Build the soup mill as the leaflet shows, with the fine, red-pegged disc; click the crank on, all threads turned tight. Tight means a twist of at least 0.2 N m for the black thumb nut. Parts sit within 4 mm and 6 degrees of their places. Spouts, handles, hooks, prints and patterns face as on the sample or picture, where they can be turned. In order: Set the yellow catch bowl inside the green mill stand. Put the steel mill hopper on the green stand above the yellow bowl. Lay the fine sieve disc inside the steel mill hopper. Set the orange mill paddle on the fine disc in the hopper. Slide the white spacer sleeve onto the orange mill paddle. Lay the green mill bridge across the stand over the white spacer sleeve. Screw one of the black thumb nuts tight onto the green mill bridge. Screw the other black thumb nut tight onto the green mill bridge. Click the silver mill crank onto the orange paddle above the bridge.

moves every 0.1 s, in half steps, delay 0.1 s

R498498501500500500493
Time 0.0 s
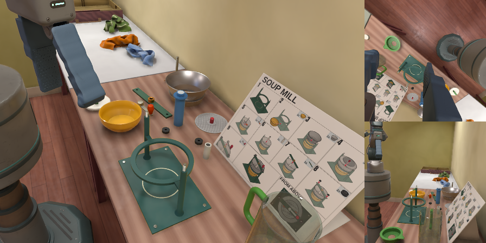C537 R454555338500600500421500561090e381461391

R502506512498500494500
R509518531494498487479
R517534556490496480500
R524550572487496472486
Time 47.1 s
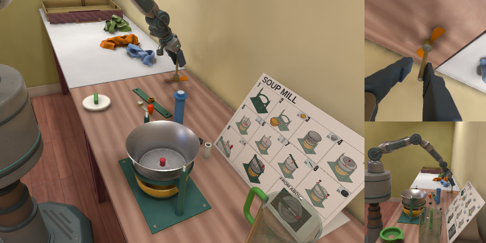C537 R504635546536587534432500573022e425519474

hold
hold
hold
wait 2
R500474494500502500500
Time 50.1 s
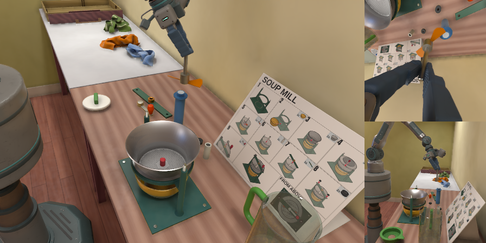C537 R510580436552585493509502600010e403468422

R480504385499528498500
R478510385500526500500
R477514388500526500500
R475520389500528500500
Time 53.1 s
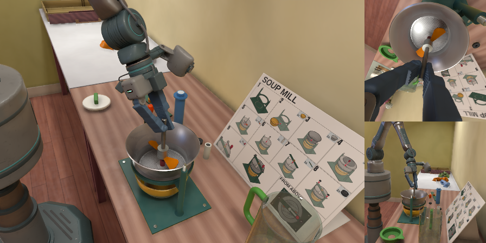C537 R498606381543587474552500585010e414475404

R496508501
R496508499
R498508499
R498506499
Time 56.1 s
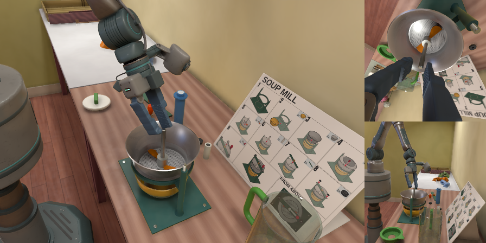C537 R497603384545586474550500586030e410472406

R572454551495490497500
R581470561496490499500
R583488569495488504500
R579506568497488505500
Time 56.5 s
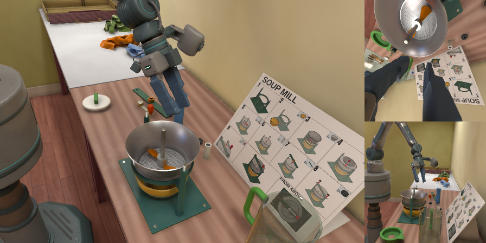C537 R512595395547584474544502590037e415475412

R565538562501490510500
R549568550504490513503
R536592541507492517500
R526602532509492516500
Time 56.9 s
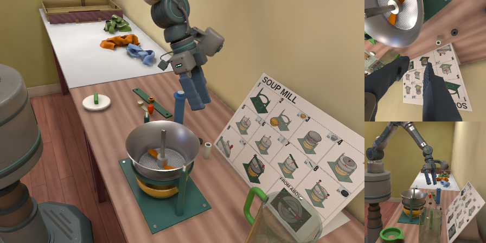C537 R525605408541589478537506593037e429488416

R521604529511494515500
R516602526513494515500
R513592521512494513500
R511578515511494509500
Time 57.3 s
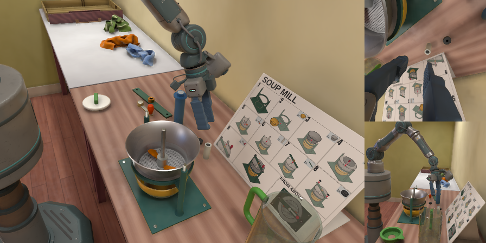C537 R530627414530594486533503594040e441504417

R507554508
R503534503
R500514500
hold
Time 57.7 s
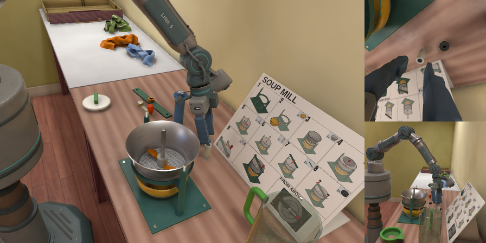C537 R532638416527596490531501595040e445511416

hold
hold
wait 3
R499516498
R503534497502500499500
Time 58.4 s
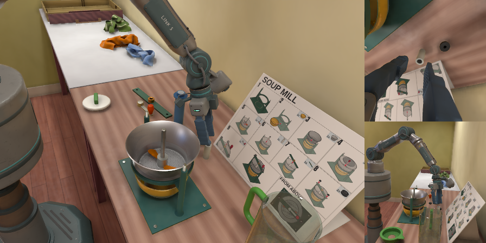C537 R532639415528596490531500595040e446511416

R505550494
R504550493
R500540492
R498524492
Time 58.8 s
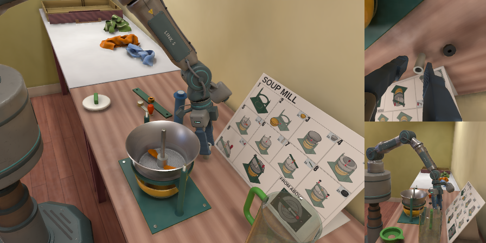C537 R534649414528596491531500595040e449519415

R496508495
hold
R498496499
R498496499500500500460
hold
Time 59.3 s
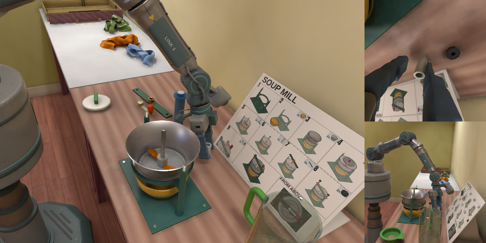C537 R534651413528596491531500595040e450520415

hold
hold
hold
hold
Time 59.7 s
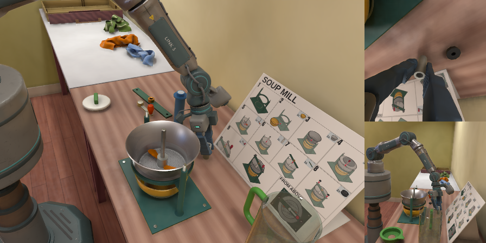C537 R534651413528596491531500595019e450520415

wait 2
R496474499
R494446495
R488416489498496501500
R482400482498494501500
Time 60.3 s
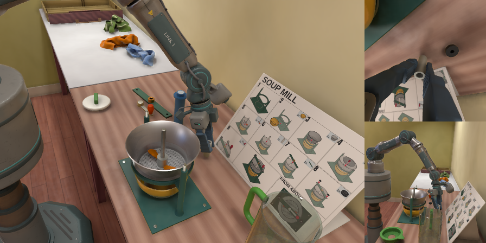C537 R533644413528596491531500595019e447513414

R477392480498492501500
R477390478498492501500
R475392478499492502500
R474392476501492502500
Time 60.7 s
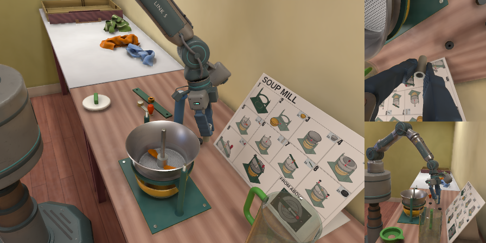C537 R529623409529595492525501597019e437497412

R465398469501492502500
R454408459500494500500
R439432450
R425456439501500502500
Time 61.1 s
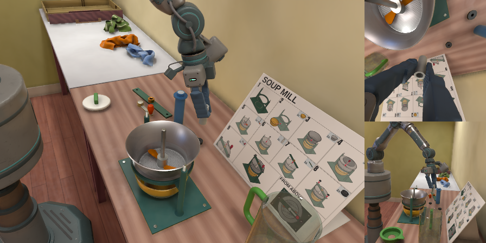C537 R522603402529595493520501598019e425483407

R416466436501500502500
R416464438
R423466446
R434476455
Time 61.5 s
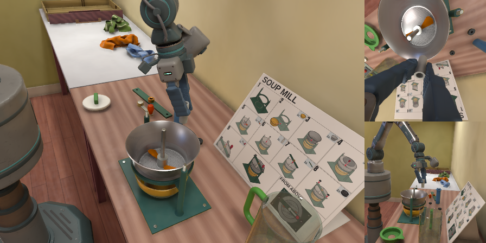C537 R505596389529595494520500598019e412473402

R453492470
R471504481
R487506491500500500500
hold
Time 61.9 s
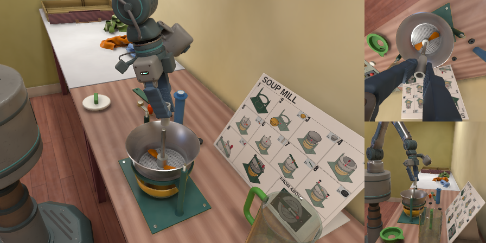C537 R497595383528596494520500598019e408471400

hold
hold
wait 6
R496500499
R498504499
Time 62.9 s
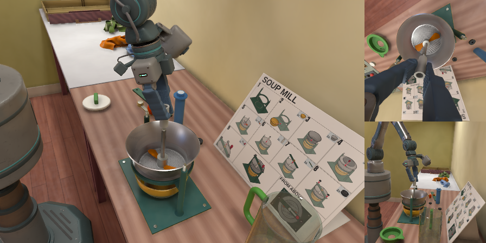C537 R497595383529596494520500598019e408471400

R498508499502500499500
R498508499
R496508499
R496508499
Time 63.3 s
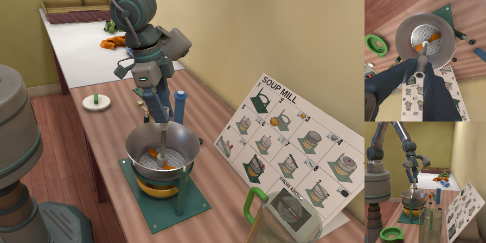C537 R497598383529596495520499598019e409472399

R498508501
R498508501
R498506501
hold
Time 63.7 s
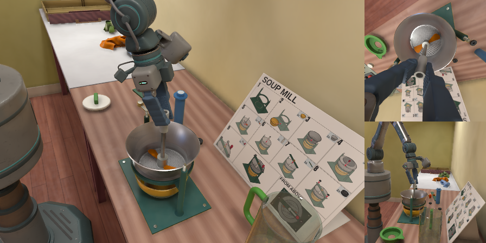C537 R497600383529596495520499598019e411473399

hold
hold
R498520499
R498546499
R498566499
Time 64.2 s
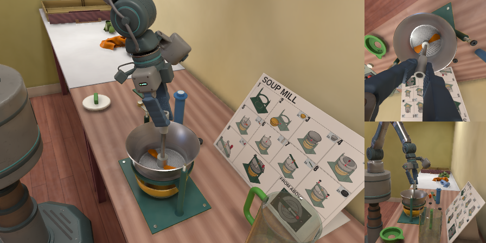C537 R497603383529596495520499598019e414475399

R498570499
R496568501
R496560501
R496544501
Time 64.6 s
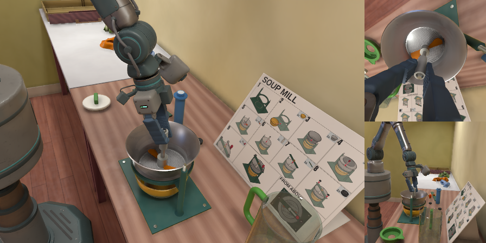C537 R497616383529596495520499598019e420480397

R496528499500500500500
R496512499
hold
hold
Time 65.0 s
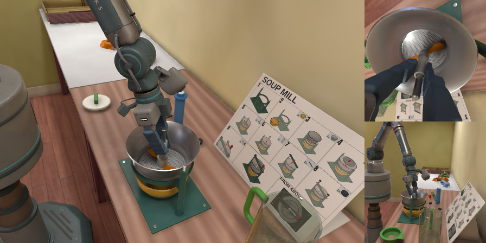C537 R497623383529596495520499598019e424484397

R498498501500500500519
hold
hold
hold
R496498499
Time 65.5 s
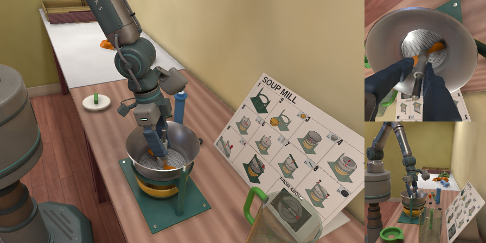C537 R497623383529596495520500598038e424484397

hold
hold
hold
R493474504
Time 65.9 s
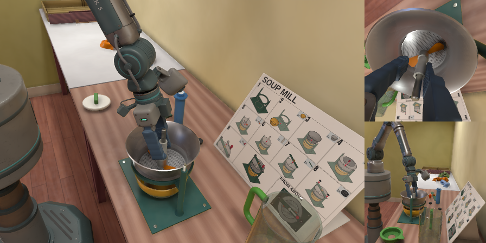C537 R497623383529596495520500598038e424484397

R486450510
R483420512
R484408515500498500500
R491422545496480495500
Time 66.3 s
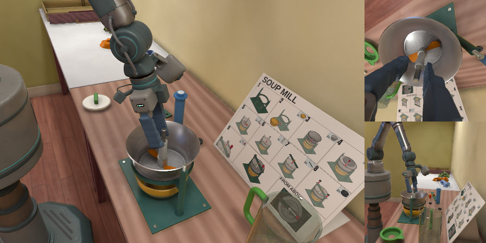C537 R495612385529596495520500598038e418479398

R495450581490458488503
R498474605485444486500
R498484609483438484506
R496488610483436491500
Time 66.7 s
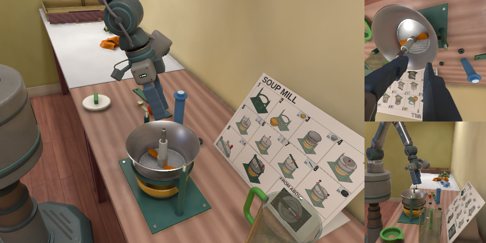C537 R494603402538593497490507599044e409471406

R490492612482436497500
R488494612483436499500
R484496613484434501503
R484496612483436499500
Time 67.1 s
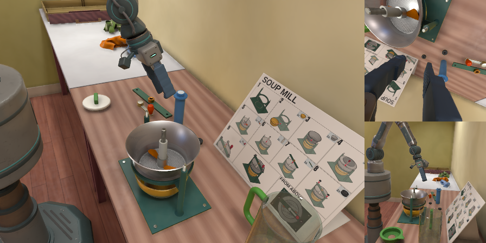C537 R492602427540592504443521579047e406470417

R482498612484436496500
R477500611484436494500
R477502609484436494500
R474514606483436499500
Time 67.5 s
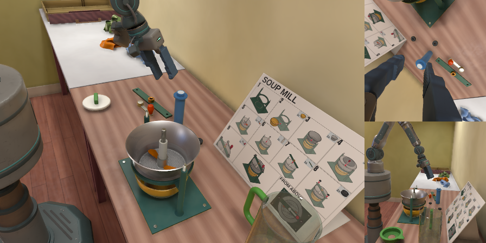C537 R488602450539591510415532542047e405470425

R472530602483438505500
R471550592481440514500
R472564580479442519500
R472572567479446521500
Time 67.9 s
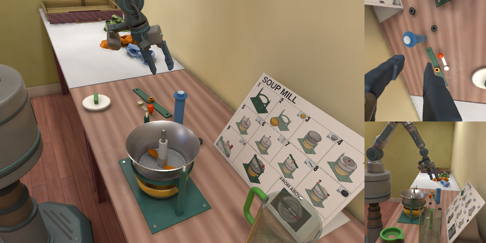C537 R483612469527596512404527498047e411476436

R474574558480448523500
R473572550480452525500
R476572545481454527500
R477570542483456526500
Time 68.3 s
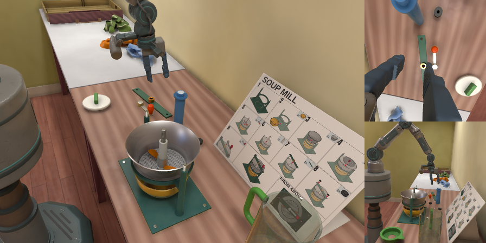C537 R478627480506600503408507461047e421490448

R479568540485458526500
R481560533486464523500
R484552524489472518500
R489542514
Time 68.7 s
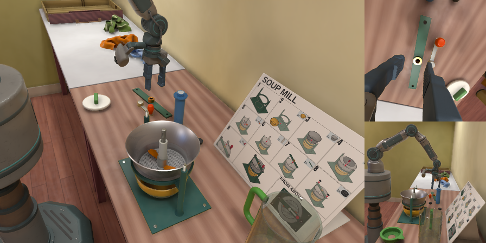C537 R475640487490599492422487439047e429505457

R493530504499496502500
R496514499
hold
hold
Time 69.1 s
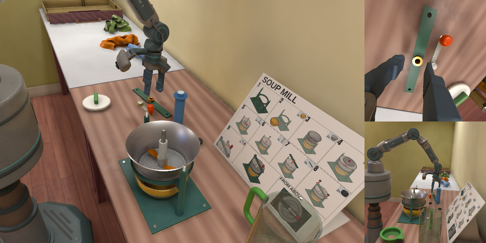C537 R474645487489599491424485437047e430509459

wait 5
R496514499
R495530497
R495544497
R498544499
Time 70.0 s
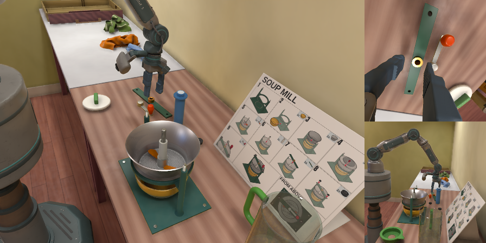C537 R474649487489599491423486437047e432512460

R501534502
R503522503
R501508502
hold
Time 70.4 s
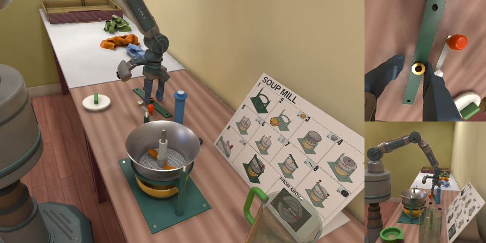C537 R474656488489599491423485437047e434517461

hold
R498498499502500499460
R498498501502500499460
R498498499500500500460
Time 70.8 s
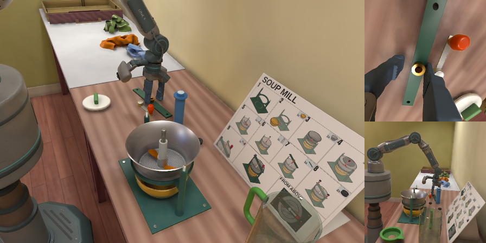C537 R474656488489599491423486437047e433517461

R498496501499500498467
hold
hold
hold
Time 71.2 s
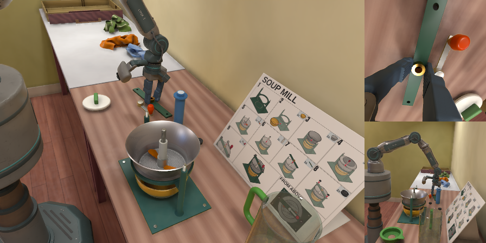C537 R475656488490599492423487437029e433516461

hold
hold
hold
R498476499
R498448499498498501500
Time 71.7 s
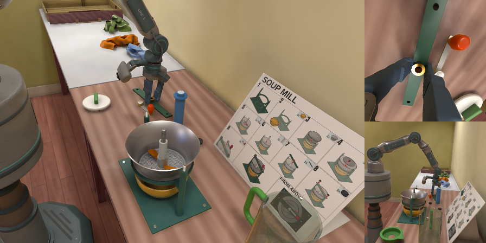C537 R474655488490599491423486437028e433516461

R498416501500494500500
R498396499500490500500
R498386499500488500500
R499386498500488500500
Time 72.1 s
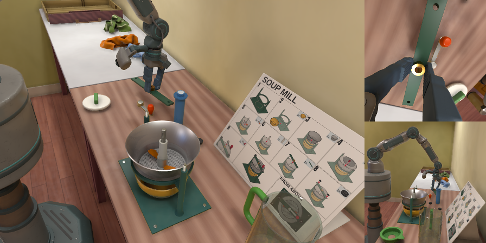C537 R474636487490599491427487433029e427502457

R503388491500490500500
R507392475500492500500
R515406452
R521422433500502500500
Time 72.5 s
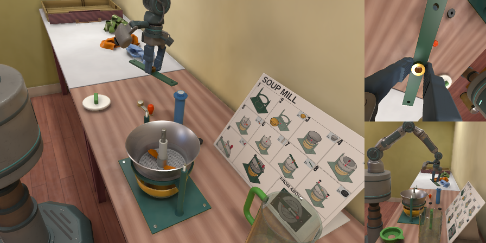C537 R476615482491599491431487428029e420490450

R531444415500506500500
R534464404500508500500
R534482398500508500500
R533490396498510501500
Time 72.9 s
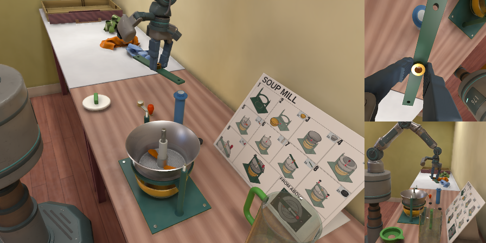C537 R484607464490599492428487432029e421485439

R531492396498510499500
R529492395498510499500
R523490395499510498500
R518490394500510500500
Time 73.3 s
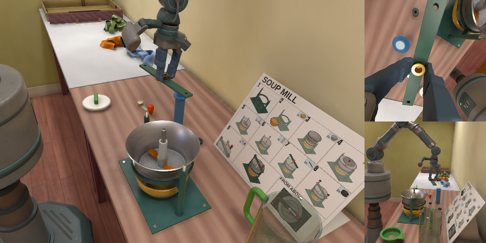C537 R490606442489599492423487437028e424484428

R514488393500510500500
R511486392498508499500
R507482391498508499500
R501480391498510499500
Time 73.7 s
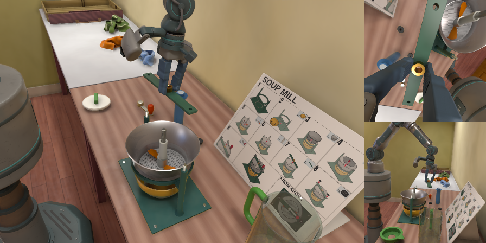C537 R493605423489599493420487442028e425484419

R496478390500510500500
R494478391500510500500
R495480393498510501500
R493482395498510501500
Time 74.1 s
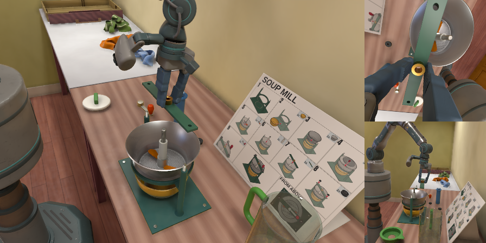C537 R493601397488599494415487448028e423482406

R493488406498508501500
R493492421498506499500
R494500445498504499500
R496504466
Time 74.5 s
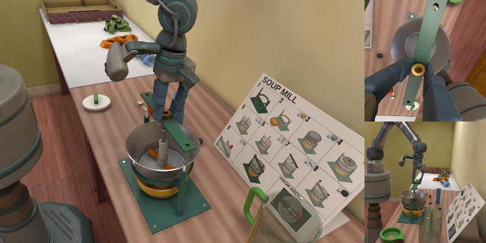C537 R492600381488599494413486453028e423482398

R495504485
hold
R498496501
R498496501
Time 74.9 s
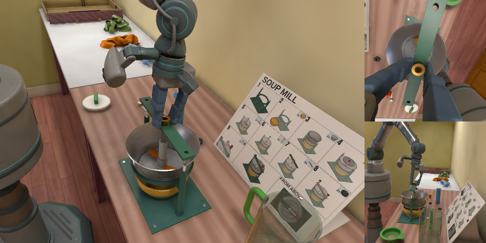C537 R492601379488599493413486453028e423483397

hold
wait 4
R498498501
R498502499501500496500
R496506499502500493500
